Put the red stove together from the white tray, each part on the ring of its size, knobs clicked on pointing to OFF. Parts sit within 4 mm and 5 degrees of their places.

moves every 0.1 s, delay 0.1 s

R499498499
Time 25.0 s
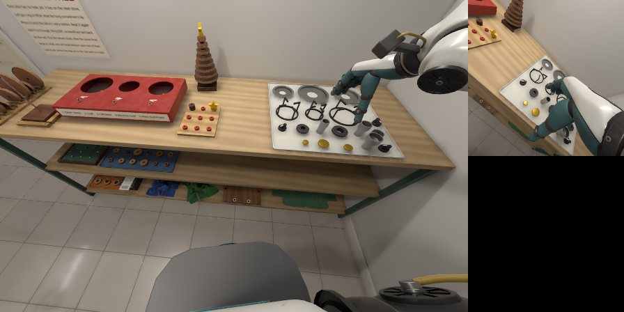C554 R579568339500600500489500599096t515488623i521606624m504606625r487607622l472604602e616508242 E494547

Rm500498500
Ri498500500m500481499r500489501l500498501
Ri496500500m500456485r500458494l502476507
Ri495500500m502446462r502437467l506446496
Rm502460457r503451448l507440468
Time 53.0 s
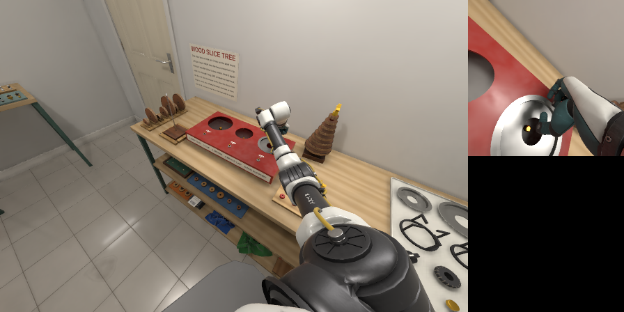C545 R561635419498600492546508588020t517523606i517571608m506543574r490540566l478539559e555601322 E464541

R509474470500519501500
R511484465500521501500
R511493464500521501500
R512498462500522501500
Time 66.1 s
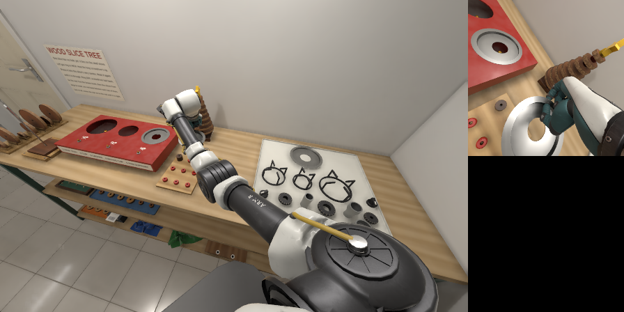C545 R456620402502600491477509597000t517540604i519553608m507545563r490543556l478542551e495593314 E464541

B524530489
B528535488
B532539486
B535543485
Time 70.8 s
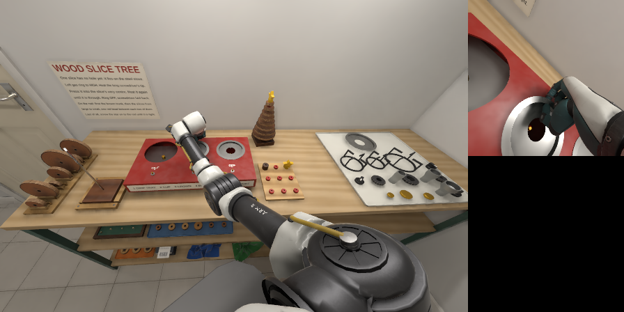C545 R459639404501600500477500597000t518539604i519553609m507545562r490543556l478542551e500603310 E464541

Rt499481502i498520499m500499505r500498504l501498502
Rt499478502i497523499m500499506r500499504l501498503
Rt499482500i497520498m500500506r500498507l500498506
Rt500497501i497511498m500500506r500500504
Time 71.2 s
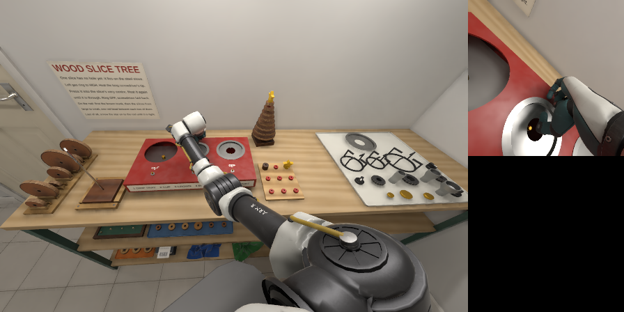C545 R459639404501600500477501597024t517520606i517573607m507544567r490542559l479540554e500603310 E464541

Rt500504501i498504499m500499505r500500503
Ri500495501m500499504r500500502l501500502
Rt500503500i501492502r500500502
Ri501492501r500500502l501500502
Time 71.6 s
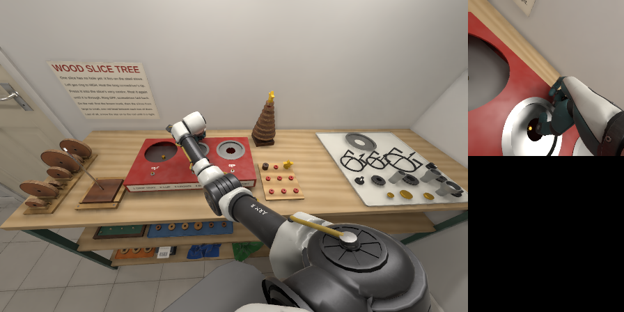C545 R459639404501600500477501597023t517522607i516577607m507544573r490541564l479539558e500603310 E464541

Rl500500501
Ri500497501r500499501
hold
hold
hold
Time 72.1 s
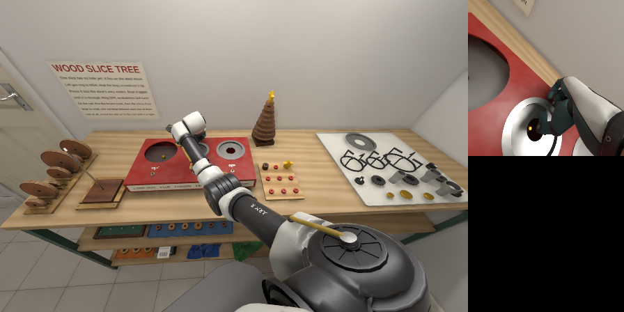C545 R459639404501600500477500597019t517523607i517570608m507544574r490540566l479539560e500603310 E464541

Ri500501500
R501498496
R501497494
R501496494
R501494495
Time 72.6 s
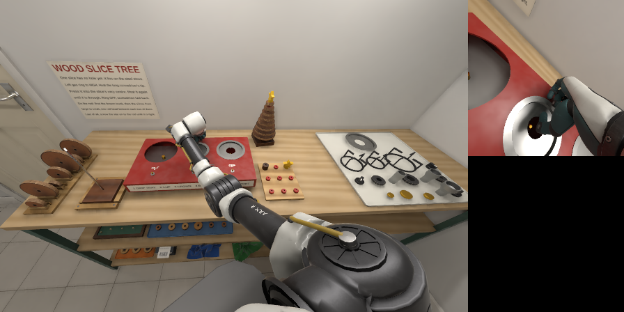C545 R460639403501600500477501597019t517523607i517571608m507544574r490540566l479539560e500604309 E464541

R500485497
R503474498501501500500
R516466498501505500500
R533466498500510500500
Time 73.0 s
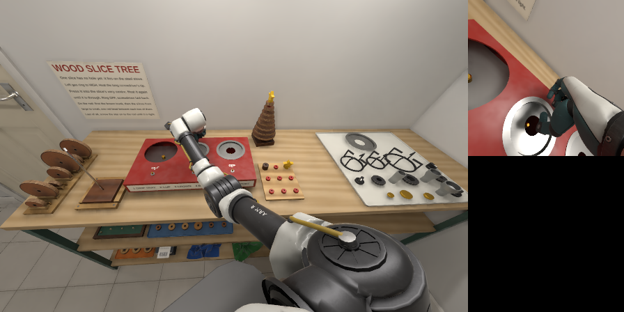C545 R460633403501600500478500597020t517523607i517571608m507544574r490540566l479539560e500604309 E464541

R549477497499513500500
R557488497499515500500
R562498497499517500500
R562498497499519501500
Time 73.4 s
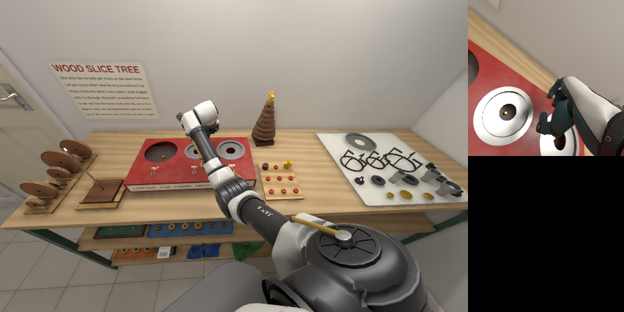C545 R478626402501600500495500600020t517523607i517571608m507544574r490540566l479539560e507608310 E464541

R560498497499520501500
R558498497499520500500
R557498497499521500500
R556498497499521500500
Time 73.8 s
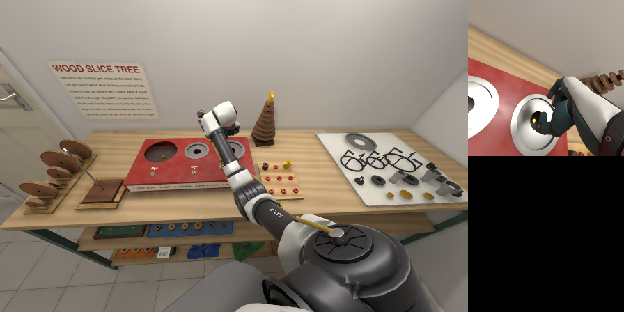C545 R501626402499600498521502598020t517523607i517571608m507544574r490540566l479539560e521613311 E464541

R555498497499521501500
R553498497499520501500
R552498497499521500500
R551498496499521500500
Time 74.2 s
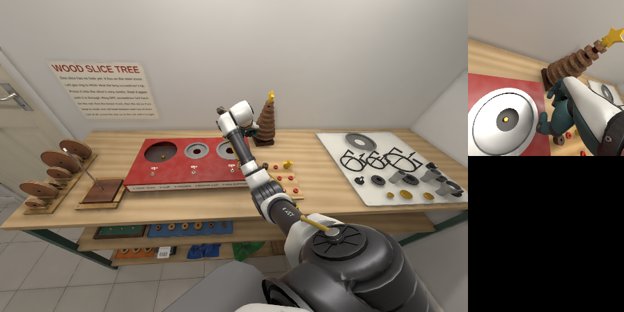C545 R522626401497600498546503589020t517523607i517571608m507544574r490540566l479539560e535615313 E464541

R552498497499521500500
R552498497499521501500
R553497497499521501500
R553498496499521500500
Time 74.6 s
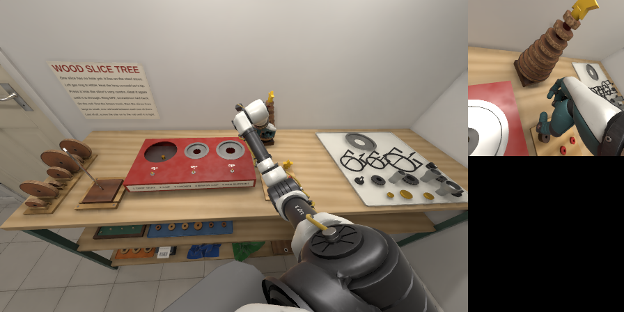C545 R541626401495600498569505572020t517523607i517571608m507544574r490540566l479539560e548613314 E464541

R554498496499520500500
R555498496499521500500
R557497497499521501500
R559497497499521501500
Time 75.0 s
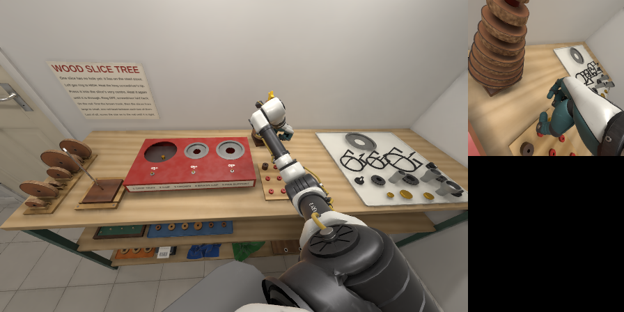C545 R562626400494600498586506551020t517523607i517571608m507544574r490540566l479539560e561608315 E464541

R560498496499519501500
R561498496499519500500
R561498496499517500500
R560497496500516500500
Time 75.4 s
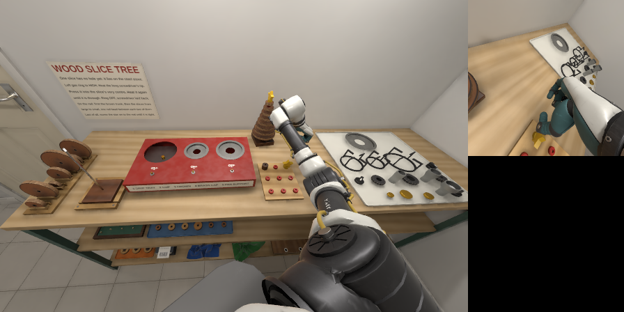C545 R582626399492600498595508530020t517523607i517571608m507544574r490540566l479539560e573600315 E464541

R557497496500513500500
R550497496500510500500
R531498497500506500500
hold
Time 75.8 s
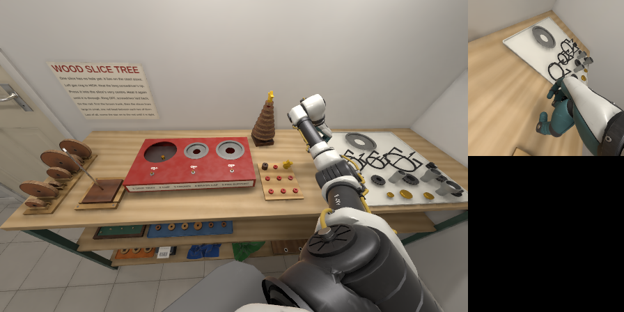C545 R605626399491600499599509511020t517523607i517571608m507544574r490540566l479539560e580592316 E464541

R501498498
hold
hold
B500499500
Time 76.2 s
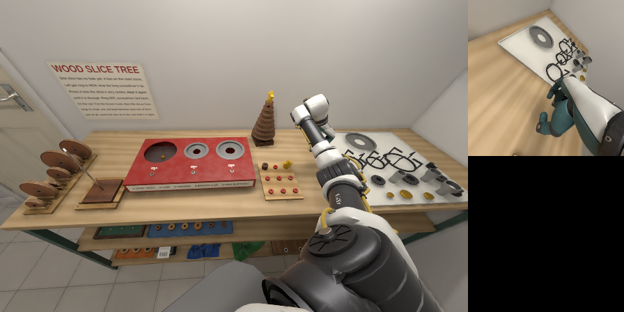C545 R607626399491600499599509510020t517523607i517571608m507544574r490540566l479539560e581591316 E464541

B498498501
B497497502
B495495502
B494493503
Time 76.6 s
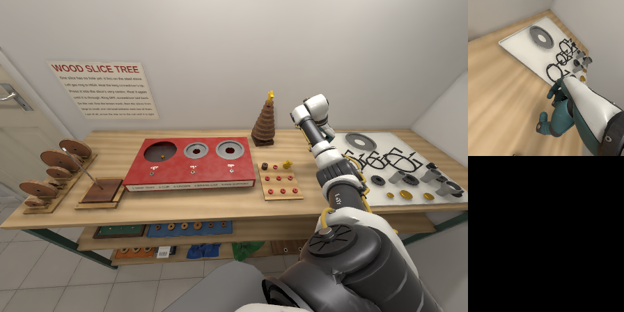C545 R607626399491600499599509510020t517523607i517571608m507544574r490540566l479539560e581592316 E464541

B492491504
B490490505
B488488505
B487486506
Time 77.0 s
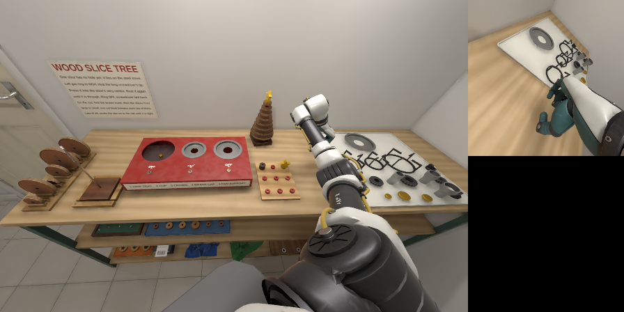C545 R607626399491600499599509510020t517523607i517571608m507544574r490540566l479539560e581591316 E464541

B486485507
B484483508
B482482509
B481480510
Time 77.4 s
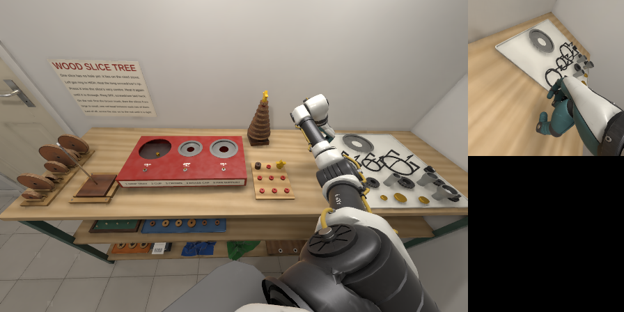C545 R607626399491600499599509510020t517523607i517571608m507544574r490540566l479539560e581592316 E464541

B480478510
B479477510
B477476511
B476475512
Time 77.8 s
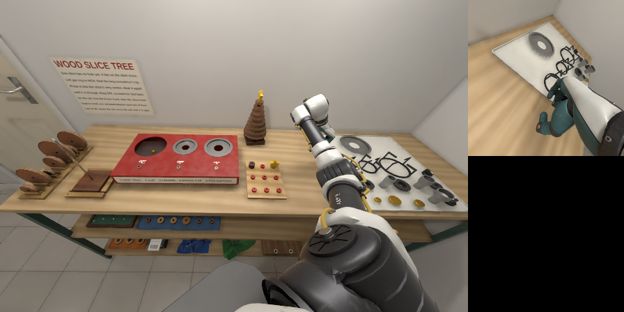C545 R607626399491600499599509510020t517523607i517571608m507544574r490540566l479539560e581591316 E464541

B475473513
B474472513
B473471513
B472470514
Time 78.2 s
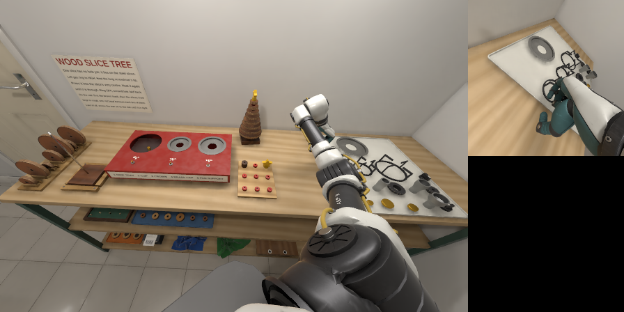C545 R607626399491600499599509510020t517523607i517571608m507544574r490540566l479539560e579592316 E464541

B471469515
B470468515
B469467515
B469466515
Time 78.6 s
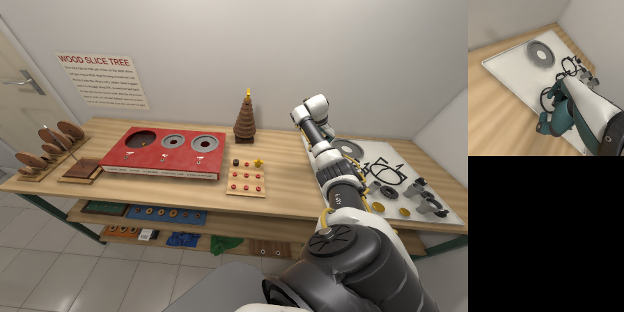C545 R607626399491600499599509510020t517523607i517571608m507544574r490540566l479539560e579592316 E464541

B469466516
B468465516
B467465516
B466464516
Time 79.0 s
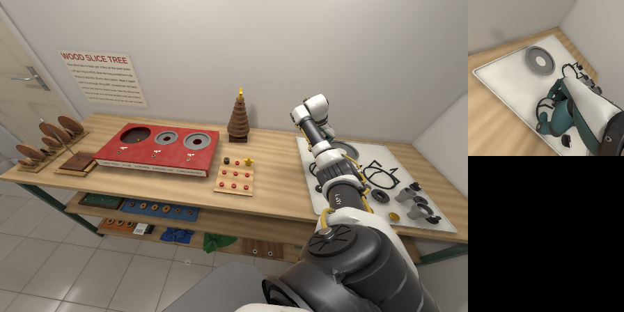C545 R607626399491600499599509510020t517523607i517571608m507544574r490540566l479539560e579592316 E464541

B466464517
B467464517
B467463517
B466463517
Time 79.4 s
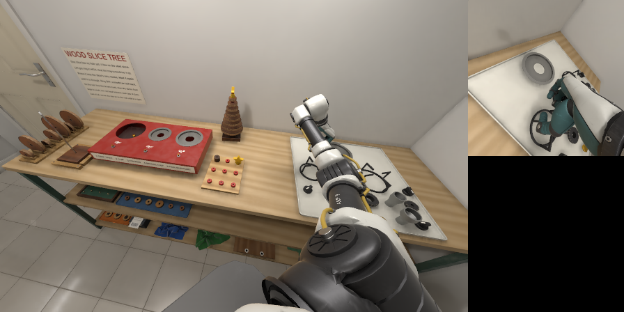C545 R607626399491600499599509510020t517523607i517571608m507544574r490540566l479539560e578592316 E464541

B466463517
B467464517
B467464517
B466464517
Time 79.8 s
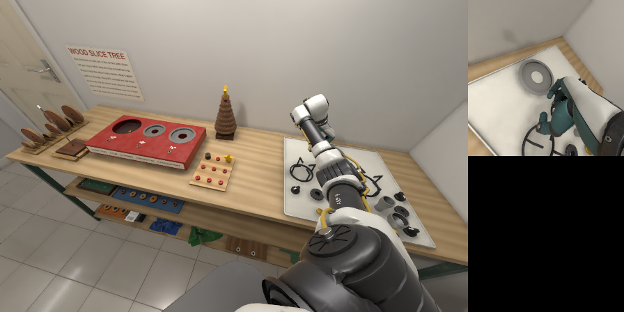C545 R607626399491600499599509510020t517523607i517571608m507544574r490540566l479539560e578592316 E464541

B467465516
B468465516
B468466516
B469466516
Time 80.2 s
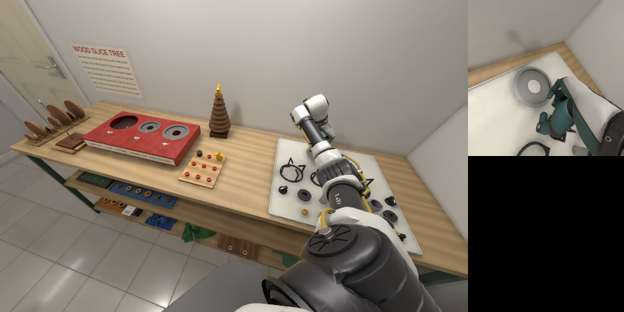C545 R607626399491600499599509510020t517523607i517571608m507544574r490540566l479539560e578592316 E464541

B469467515
B470468515
B470469515
B472469514
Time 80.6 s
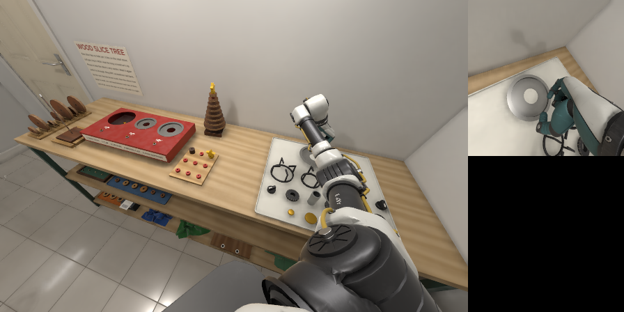C545 R607626399491600499599509510020t517523607i517571608m507544574r490540566l479539560e579592316 E464541

B472470513
B473471513
B475473513
B476474512
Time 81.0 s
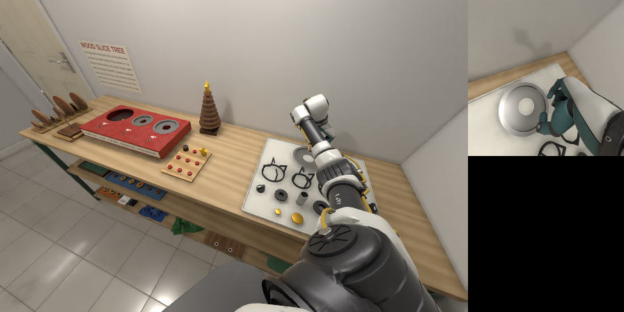C545 R606626399491600499599509510020t517523607i517571608m507544574r490540566l479539560e579592316 E464541

B477475511
B478477511
B480479510
B481480510
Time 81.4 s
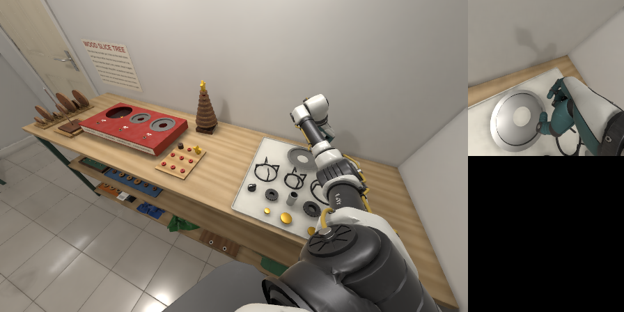C545 R606626399491600499599509510020t517523607i517571608m507544574r490540566l479539560e580592316 E464541

B482481509
B484482508
B485484507
B487486506
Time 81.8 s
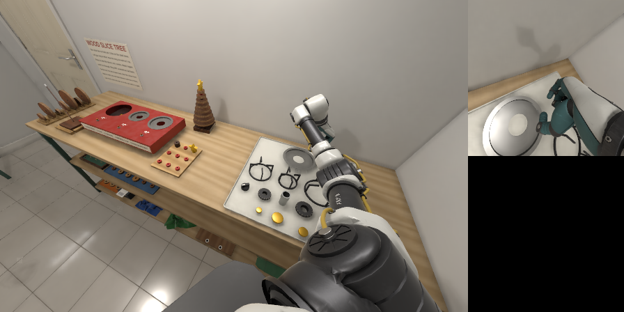C545 R606626399491600499599509510020t517523607i517571608m507544574r490540566l479539560e579592316 E464541

B488488506
B490489505
B491491505
B493493504
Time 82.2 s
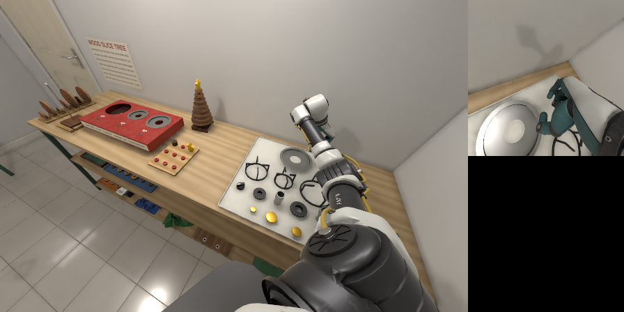C545 R606626399491600499599509510020t517523607i517571608m507544574r490540566l479539560e580592316 E464541

B495495503
B497496501
hold
hold
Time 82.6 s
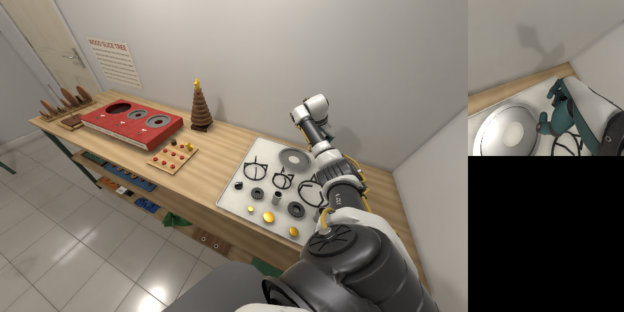C545 R606626399491600499599509510020t517523607i517571608m507544574r490540566l479539560e580592316 E464541

hold
hold
hold
hold
R501516498t500502499i500498499
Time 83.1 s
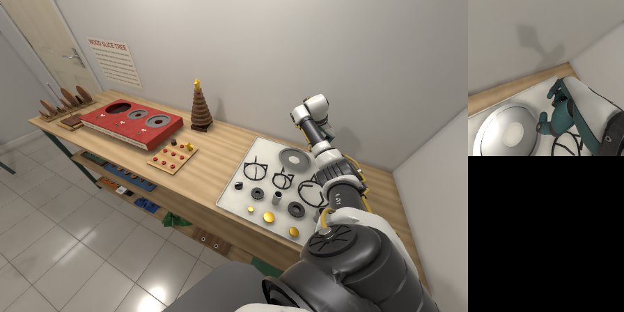C545 R607626399491600499599509510020t517523607i517571608m507544574r490540566l479539560e581592316 E464541

R502534499t501506499i501494498m500500498r500500498l500500498
R503551499t500503499i500497499m499500500r499500500l501500500
R503553500t501506498i501494498m500500498r500500498l501501498
R501549499t500498501i500502501m500500502r500500501l500500501
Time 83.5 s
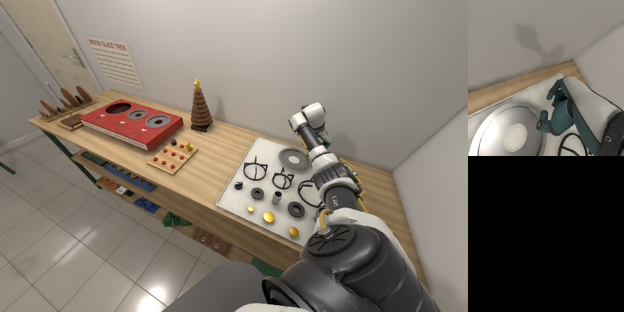C545 R607637399491600498599509510014t517527606i517567607m506544573r490540565l479539559e578595316 E464541

R500540499l500500501
R500527498
R499517497r500500501
R499507497
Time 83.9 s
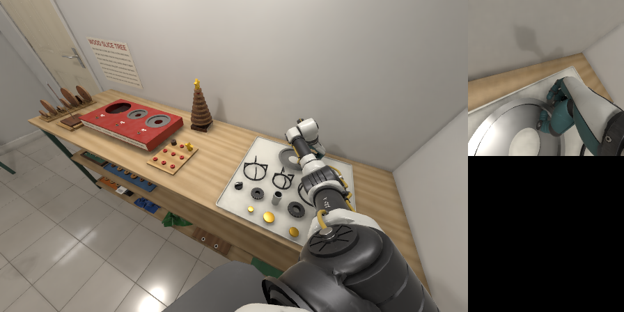C545 R608654400491600498599509510016t517525606i517568607m506544574r490540566l479539559e571600316 E464541

hold
hold
Rt500505500i500496501
hold
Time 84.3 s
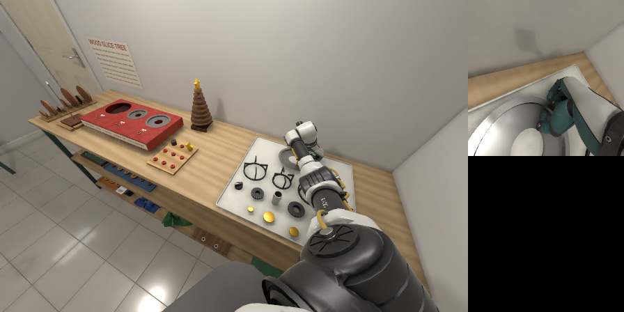C545 R608656400491600499599509510016t517525607i518568607m506544575r490540566l479539560e570600317 E464541

Ri500495501
Rt500502500i500495500
Ri501495500
Rt500502500i501495500
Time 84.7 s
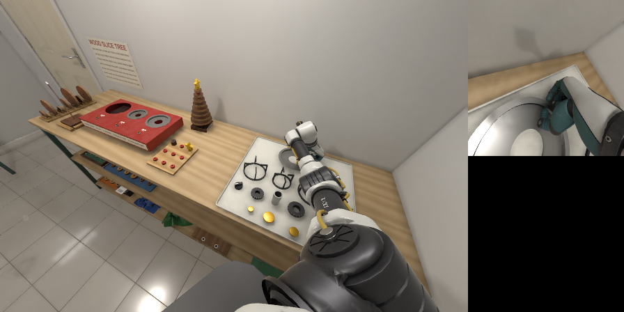C545 R608656400491600499599509510008t517530607i518563608m506544575r490540566l479539560e570600317 E464541

Rt500503500i500495500
Rt500503500i500495500
Rt500503500i500495500
Rt501498500i501495500
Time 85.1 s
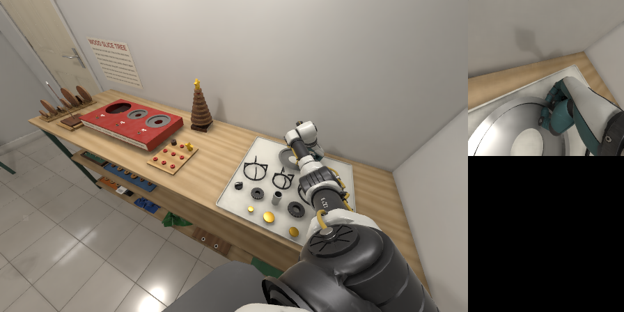C545 R608656400491600499599509510003t517533607i518558608m506544575r490540566l479539560e571600317 E464541

Rt501503498i501496497m500500499
Rt502513492i503487491m500500497r500500497l500500498
Rt503523486i505481485l501500497
Rt503523486i505479484m500500497r500500497
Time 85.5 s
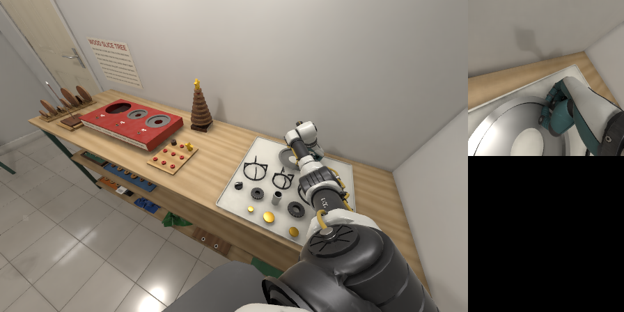C545 R608656400491600499599509510000t518534605i519556607m506544573r490540565l479539559e570600317 E464541

Rt503520489i505480484m500500497r500500497l501501497
Ri505479484m500500497r500500497
Rt503520488i505478483m500500497r500500497l500500498
Rt503521487i505477481m500500497r500500497l500500498
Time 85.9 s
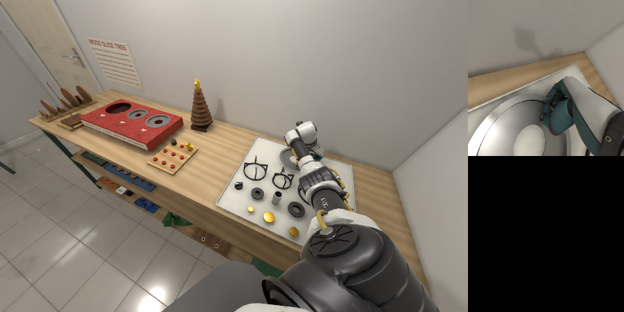C545 R608656400491600499599509510000t518540603i519553608m507544569r490540561l479540555e570600317 E464541

hold
Rt503521486m500500497r500501497l500501498
R500497498
R500488498
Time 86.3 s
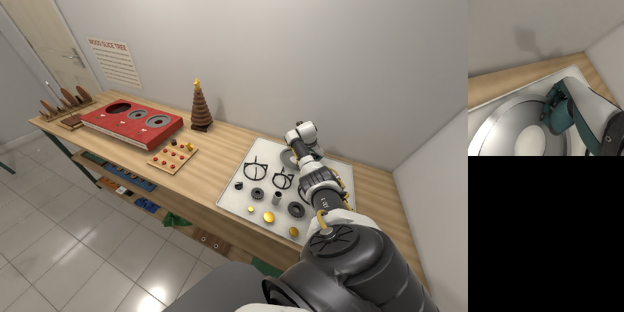C545 R608656400491600499599509510000t518540604i519553608m507544565r490541558l479540552e570600317 E464541

R500476498i505477480m500501498r500501499l500501499
R500459498
R499446498501500500500
R499437498501499500500i506477479r499502499
